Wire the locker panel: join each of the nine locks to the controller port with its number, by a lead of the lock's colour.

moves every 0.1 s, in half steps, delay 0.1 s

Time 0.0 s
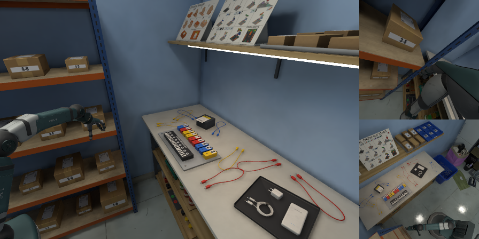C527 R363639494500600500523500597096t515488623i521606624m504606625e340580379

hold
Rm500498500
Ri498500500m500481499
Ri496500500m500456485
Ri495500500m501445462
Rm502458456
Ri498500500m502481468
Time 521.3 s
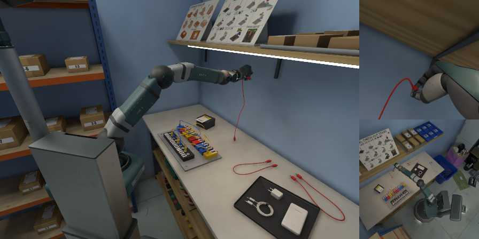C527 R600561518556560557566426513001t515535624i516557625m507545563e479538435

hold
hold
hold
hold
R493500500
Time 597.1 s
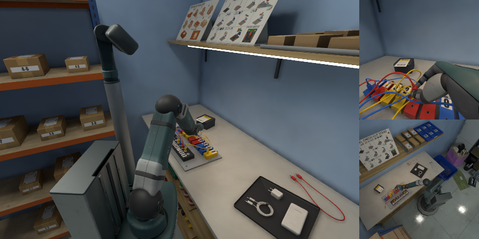C527 R520654520472570566588492546001t515536624i516558625m507545563e487562409

R500528500
R500512500
hold
hold
R494502508
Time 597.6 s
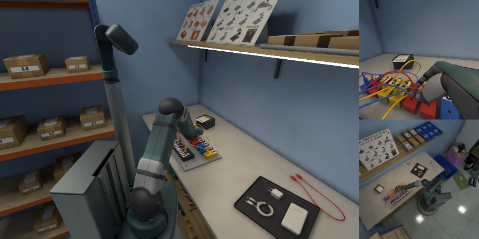C527 R519660520471569566589493546001t515536624i516558625m507545563e488565413

R488502516499498502500
R485502522500498500500
R488500521500498500500
R492500512500498500500
hold
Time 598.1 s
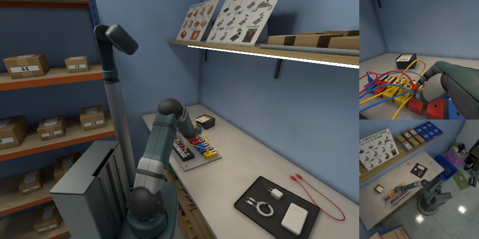C527 R517661523470569565588493547001t515536624i516558625m507545563e488567415

hold
hold
hold
R500504500t502515495i503484494m500501499
R500508500
R498508499
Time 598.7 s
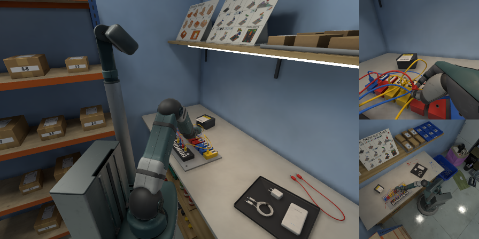C527 R516661524470569565588493548001t515536624i516558625m507545563e488567415

R498508499
R498508499
R500508500
R501506498
R501506498
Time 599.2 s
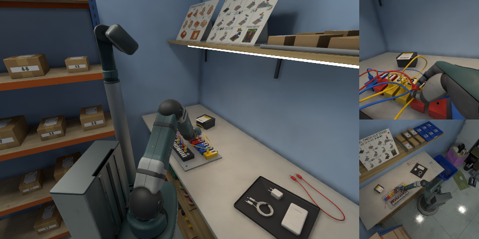C527 R516664524469569565588493548001t515536624i517558625m507545562e488568416

R502508496
R502508496
R503506495
R504506493499502502500
R504504491498502504500
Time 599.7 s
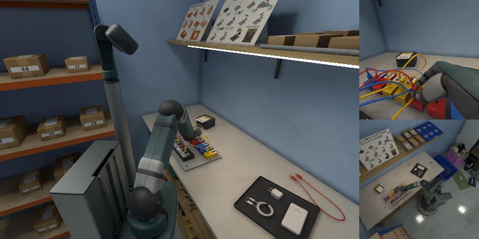C527 R516665524470569566588493548001t516536624i517558625m507545562e488569417

R504504491
R506506492499502502500
R507508490
R504506491
R499504493
